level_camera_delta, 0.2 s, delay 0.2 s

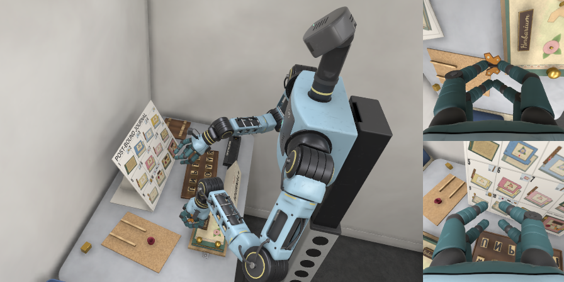R -49 886 938, -75 65 -13, -17 0 99, 16, tips 19 -16 131, 19 16 131, -19 16 131, -19 -16 131. L 13 982 694, -25 97 8, 91 26 -32, 13, tips 18 14 130, 19 -15 131, -19 -7 127, -19 5 127. Base. Camera 1083, 6 64 76, 100 -9 0

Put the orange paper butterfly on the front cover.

R499500501t500500500m500500501 L596515544490485481487t500492496i500516493m500506497r500495498 B500500500
